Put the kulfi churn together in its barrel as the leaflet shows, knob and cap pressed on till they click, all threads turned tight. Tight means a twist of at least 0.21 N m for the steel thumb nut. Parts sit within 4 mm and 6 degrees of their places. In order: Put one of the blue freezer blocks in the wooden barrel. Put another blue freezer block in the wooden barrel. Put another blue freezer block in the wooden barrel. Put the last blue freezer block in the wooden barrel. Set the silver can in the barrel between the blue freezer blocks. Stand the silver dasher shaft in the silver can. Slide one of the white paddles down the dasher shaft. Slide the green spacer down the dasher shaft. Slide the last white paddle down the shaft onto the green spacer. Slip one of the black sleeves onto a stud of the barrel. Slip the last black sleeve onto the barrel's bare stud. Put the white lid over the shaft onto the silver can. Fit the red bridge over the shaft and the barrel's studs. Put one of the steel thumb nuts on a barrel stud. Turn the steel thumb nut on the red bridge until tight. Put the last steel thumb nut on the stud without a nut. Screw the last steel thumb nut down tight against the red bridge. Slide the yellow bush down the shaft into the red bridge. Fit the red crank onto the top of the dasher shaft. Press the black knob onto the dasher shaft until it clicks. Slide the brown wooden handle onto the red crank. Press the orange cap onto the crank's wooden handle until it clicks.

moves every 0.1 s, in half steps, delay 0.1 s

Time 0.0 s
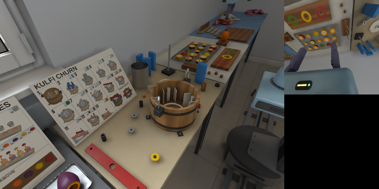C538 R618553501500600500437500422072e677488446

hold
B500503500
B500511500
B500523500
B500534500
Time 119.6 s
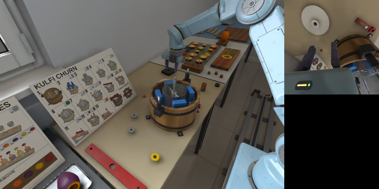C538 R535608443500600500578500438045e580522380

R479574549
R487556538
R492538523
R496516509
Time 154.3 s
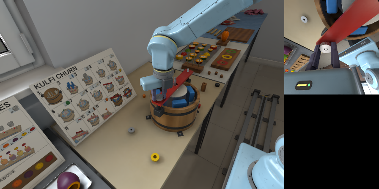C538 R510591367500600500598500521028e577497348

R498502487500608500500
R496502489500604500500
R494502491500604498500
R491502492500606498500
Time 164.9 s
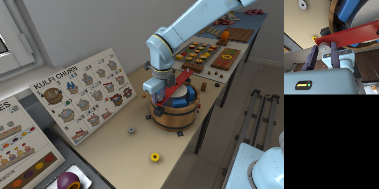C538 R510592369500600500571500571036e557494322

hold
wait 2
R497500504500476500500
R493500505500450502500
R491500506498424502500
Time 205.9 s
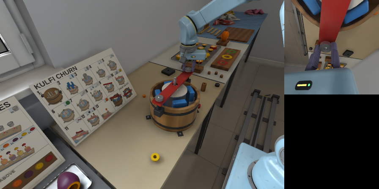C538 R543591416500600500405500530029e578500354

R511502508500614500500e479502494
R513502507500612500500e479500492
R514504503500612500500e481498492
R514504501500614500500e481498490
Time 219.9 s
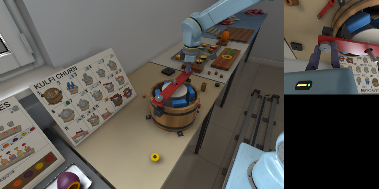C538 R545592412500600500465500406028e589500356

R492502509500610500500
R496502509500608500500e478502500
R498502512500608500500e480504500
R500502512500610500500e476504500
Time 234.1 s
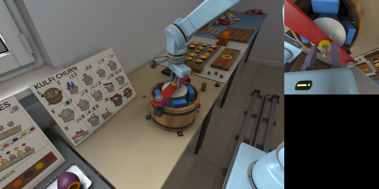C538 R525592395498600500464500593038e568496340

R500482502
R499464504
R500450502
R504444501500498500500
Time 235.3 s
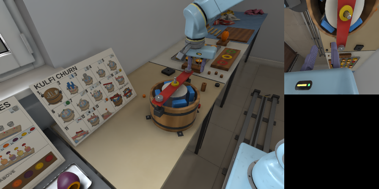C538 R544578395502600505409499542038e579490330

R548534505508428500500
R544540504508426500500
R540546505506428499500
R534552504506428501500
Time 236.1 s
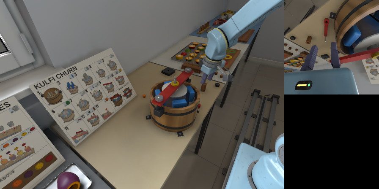C538 R560598397490599512422499438038e587491335

R514558501505428507500
R512558500505428507500
R512560500503426507500
R513560498503428507500
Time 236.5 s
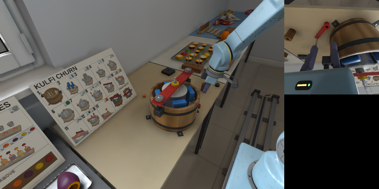C538 R563611397480598507466499406038e596496348

R511556498503432507500
R509550498501440506500
R506540499499456504500
R504530499500474502500
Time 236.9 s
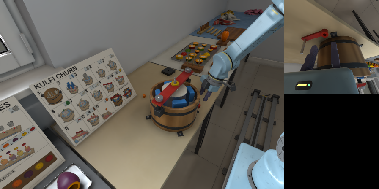C538 R565623396475597496514500401038e607505362

R500516498500488502500
R500504500
hold
hold
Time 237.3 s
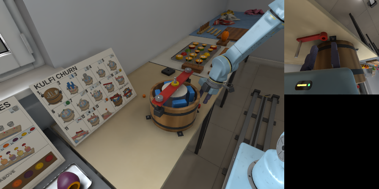C538 R565626396474596494523500403038e610509366

hold
R495518505
R490534510
R486540512
R489536506502502498500
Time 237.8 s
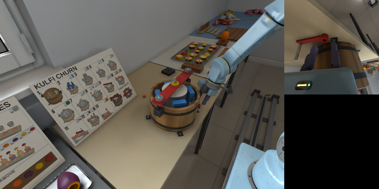C538 R564630397474596494522500403038e608512369

R491528504
R493518505500500500500
R497508504
hold
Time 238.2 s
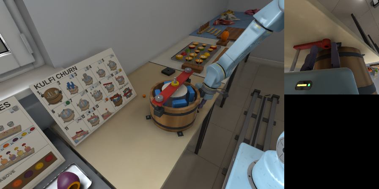C538 R562636399475597494522500402038e605516374

R500502500500500500462
hold
hold
hold
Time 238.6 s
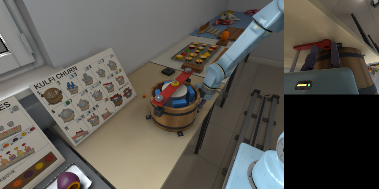C538 R562636399475597495522500402034e605516375

hold
hold
hold
hold
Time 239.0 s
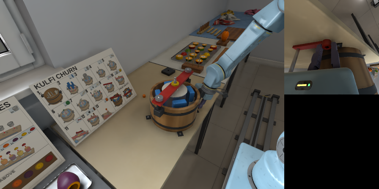C538 R562636399475597495522500402024e605516375

R500482498500502500500
R498458498500506500500
R498428500500516500500
R498408502500526500500
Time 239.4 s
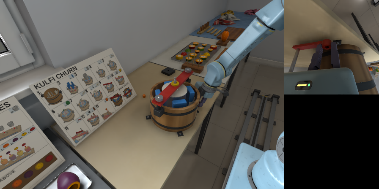C538 R562632399474597495520500402024e606513371

R498398500500532500500
R498398500500532500500
R494398499498532500500
R487398495498532500500
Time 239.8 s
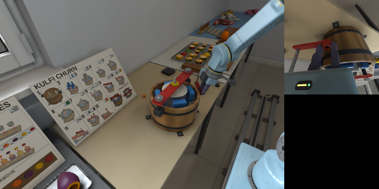C538 R561611399474597501498501400024e605500354

R471404491500532500500
R459410488500532500500
R442422485500532500500
R426438480500532500500
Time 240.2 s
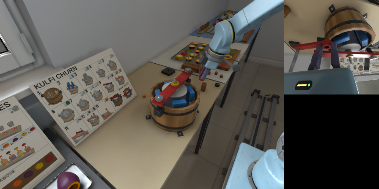C538 R556589397475597507473500404024e598491335

R415454476500532500500
R409466475500532500500
R413476478500530500500
R422480481500528500500
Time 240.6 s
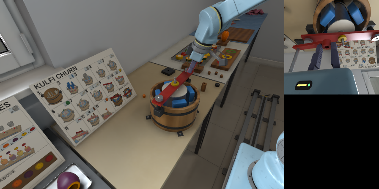C538 R538578392478597513450500413024e590488327

R441486487500520502500
R463492493500510502500
R482496497500504500500
hold
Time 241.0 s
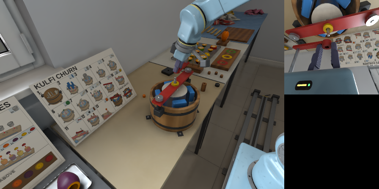C538 R525575389479597516438500422024e585489328

R500500500
hold
hold
hold
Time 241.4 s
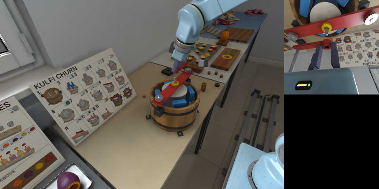C538 R524575389480597516437500422024e585489328

hold
R502512498502498500500
R503526496502496500500
R502528498500496500500
R500522498500496500500
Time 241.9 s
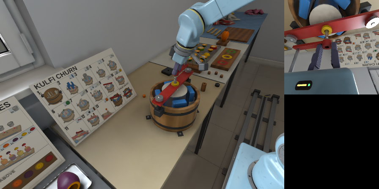C538 R524578388479596516439500421024e585489329

R500518498
R500516500
R502516502
R502518500
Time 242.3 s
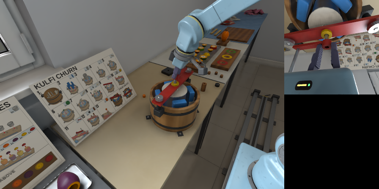C538 R524582388479596516440500420024e585490331

R500518500
R500518500
R500514500
R500512500
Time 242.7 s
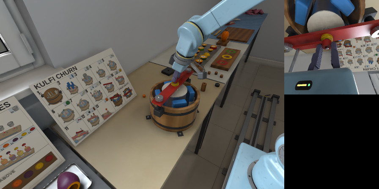C538 R525586388479596516440500420024e584490334

R500508500
hold
hold
R500500500500500500510
R500500500500500500508
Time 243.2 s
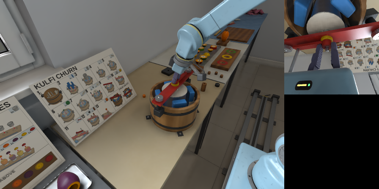C538 R524588388479596516440500420024e583491335

hold
hold
hold
hold
R498482498
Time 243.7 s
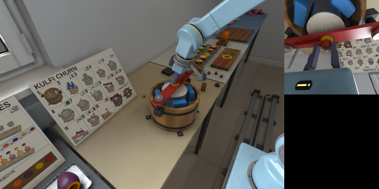C538 R524588388479596516440500420032e584491335

R499464496
R507458497
R520466504498498500509
R545490510496494497500
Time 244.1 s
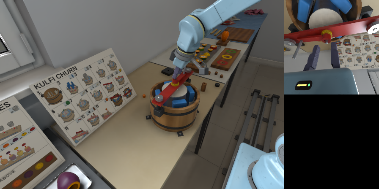C538 R525580388479596516440500420032e585489330

R568516519497490495500
R580536531497488493500e528506526
R584544542497486493500
R582546550495486493500
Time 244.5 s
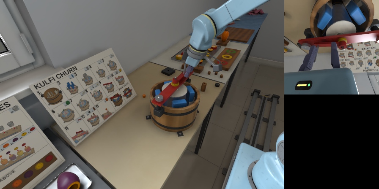C538 R540585393482598512446501416041e589489331

R580546552495486493500
R580548554497486493500
R579546555497486493500
R575546557497486493500
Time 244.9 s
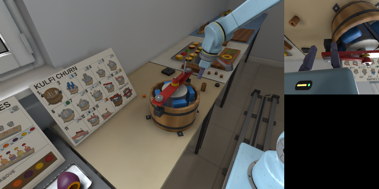C538 R558595405485599507456500410041e596494343

R575548557497486493500
R575546557497486493500
R576546559498486491500
R574548559500486492500
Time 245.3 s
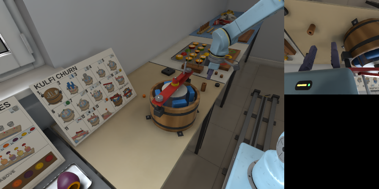C538 R575605417490599503466500406041e603501356

R574548559500486492500
R574548561500486492500e539550554
R572548562499486494500e537554552
R564546559499488494500e528554548
